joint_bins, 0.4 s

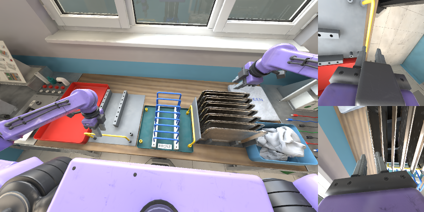R joints 154 53 19 102 -49 -67 -46, 550 -371 1116, 31 0 -95, -95 0 -31, 28. L joints 121 93 46 135 -46 -119 -6, 274 329 986, -35 -1 -94, -94 0 35, 30. Torso joints 831. Base. Head 5 58. Camera 119 6 1532, 53 5 -85, 9 -100 0

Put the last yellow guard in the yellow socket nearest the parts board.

128 128 128 128 128 128 128 75 128 128 127 127 126 130 127 81 128 128 128 128 128 128
